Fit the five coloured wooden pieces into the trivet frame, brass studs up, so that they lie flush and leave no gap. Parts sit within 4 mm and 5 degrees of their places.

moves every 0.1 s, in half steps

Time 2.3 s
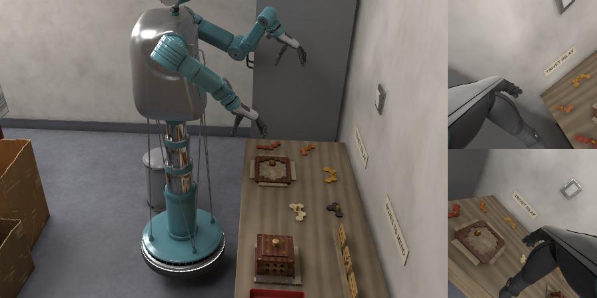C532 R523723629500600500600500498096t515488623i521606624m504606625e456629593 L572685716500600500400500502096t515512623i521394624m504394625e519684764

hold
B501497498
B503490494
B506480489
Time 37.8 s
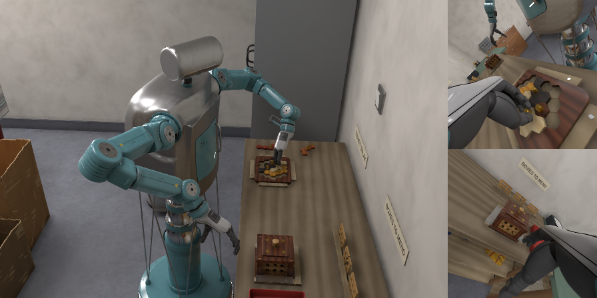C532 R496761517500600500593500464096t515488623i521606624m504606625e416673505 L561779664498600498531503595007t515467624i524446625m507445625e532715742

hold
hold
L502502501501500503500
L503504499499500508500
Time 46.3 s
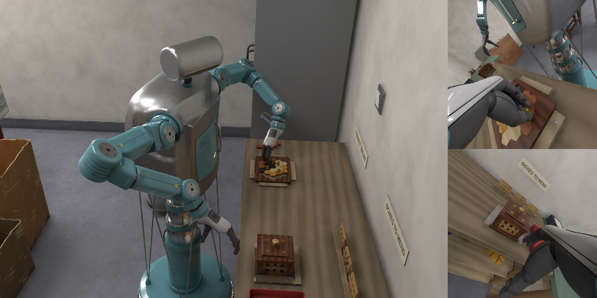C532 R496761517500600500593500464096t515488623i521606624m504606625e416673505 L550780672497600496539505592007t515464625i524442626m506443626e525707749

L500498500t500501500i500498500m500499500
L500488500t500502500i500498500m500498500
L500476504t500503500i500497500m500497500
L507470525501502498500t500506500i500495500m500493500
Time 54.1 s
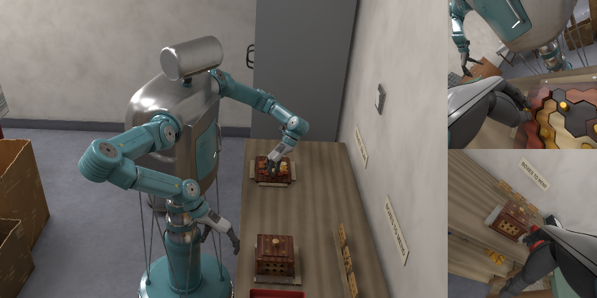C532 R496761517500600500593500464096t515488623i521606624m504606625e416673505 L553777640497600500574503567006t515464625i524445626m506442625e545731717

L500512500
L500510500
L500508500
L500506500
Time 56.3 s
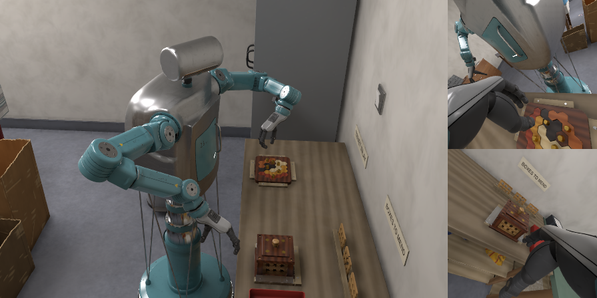C532 R496761517500600500593500464096t515488623i521606624m504606625e416672505 L547752661500600500574500567031t515476625i524430626m506431625e538713737

L494500526
L497502512
hold
L500500500
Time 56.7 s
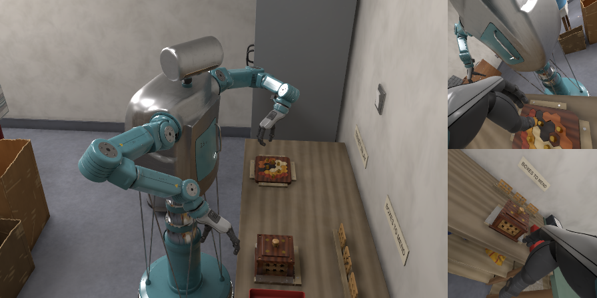C532 R496761517500600500593500464096t515488623i521606624m504606625e416672505 L546752664500600500575500567031t515476625i524430626m506431625e536711740

hold
hold
hold
hold
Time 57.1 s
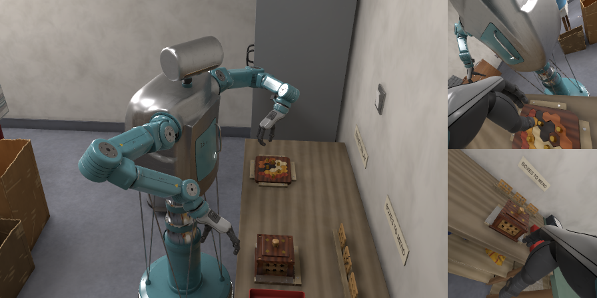C532 R496761517500600500593500464096t515488623i521606624m504606625e416672505 L546752664500600500575500567031t515476625i524430626m506431625e536711740

hold
hold
hold
hold
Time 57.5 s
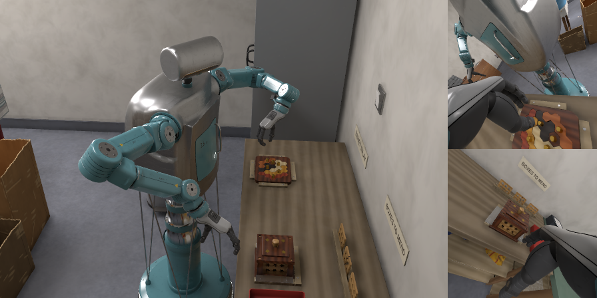C532 R496761517500600500593500464096t515488623i521606624m504606625e416672505 L546752664500600500575500567031t515476625i524430626m506431625e536711740

done
